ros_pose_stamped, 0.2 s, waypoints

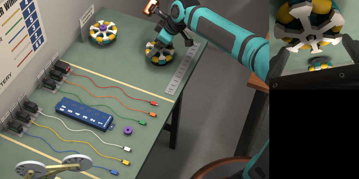R 602 -143 72, 45 12 -88, -27 96 0, 102. Camera -41 738 1164, 41 -47 -78, -78 -63 -2
pose: {position: {x: 0.6017, y: -0.1427, z: 0.0718}, orientation: {x: -0.130, y: 0.962, z: 0.032, w: 0.238}}
gripper: {position: 0.1019}

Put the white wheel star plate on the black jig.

pose: {position: {x: 0.6012, y: -0.1430, z: 0.0667}, orientation: {x: -0.130, y: 0.962, z: 0.031, w: 0.239}}
gripper: {position: 0.0922}
